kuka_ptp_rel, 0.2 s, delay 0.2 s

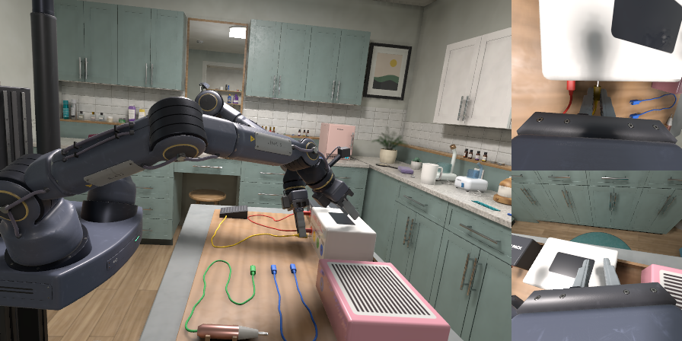R joints -1 63 37 57 -75 36 30, 764 0 1003, 70 27 -67, 36 -93 0, 24. L joints -3 56 2 64 1 48 7, 657 85 901, 20 -39 -90, 4 -91 41, 12. Torso joints 510. Base. Camera 507 -807 1249, 0 98 -19, 100 1 8

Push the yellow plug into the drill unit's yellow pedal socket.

R: PTP_REL {A1 -0.03, A2 0.37, A3 -0.48, A4 0.09, A5 -0.34, A6 -0.59, A7 0.50}
L: PTP_REL {A1 0.07, A2 0.24, A3 0.01, A4 -0.46, A5 0.00, A6 0.21, A7 -0.07}
L: GRIP(0.0)
